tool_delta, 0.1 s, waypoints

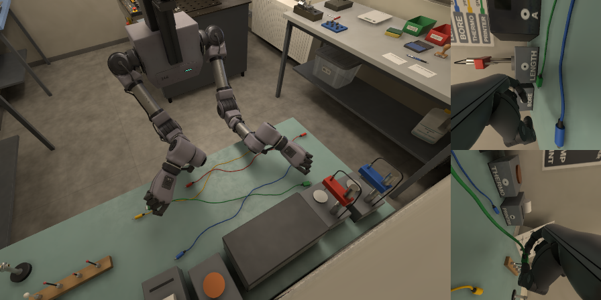R -287 689 307, -73 62 -28, 24 -15 -96, 5, tips 15 33 108, 22 60 109, 5 45 63, -12 43 55, -28 40 50. L 307 768 518, 79 61 11, -25 15 96, 15, tips 16 -25 108, 23 -68 110, 5 -44 74, -11 -40 66, -27 -38 60. Base. Camera 815, -4 78 62, 100 5 0

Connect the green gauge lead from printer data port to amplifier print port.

R496501503500500500495t502509496i499490495m500500500r500499501l501499502 L504499496499501499499t500500500i500499500m500500500r500500500l500500501 B505432498
